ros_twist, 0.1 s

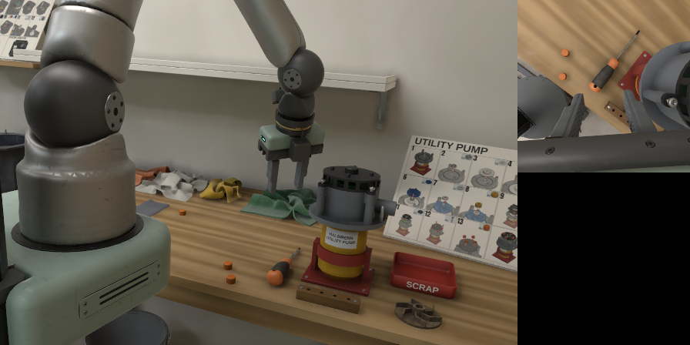R 409 -121 218, 26 18 -95, 79 -60 11, 46. Base. Camera -325 -480 448, 84 48 -25, 51 -86 7

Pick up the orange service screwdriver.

twist: {linear: {x: -0.021, y: 0.037, z: -0.185}, angular: {x: 0.23, y: -0.34, z: -1.08}}
gripper: {position: 0.046}
cmd_vel: {linear: {x: 0.000, y: 0.000}, angular: {z: 0.00}}
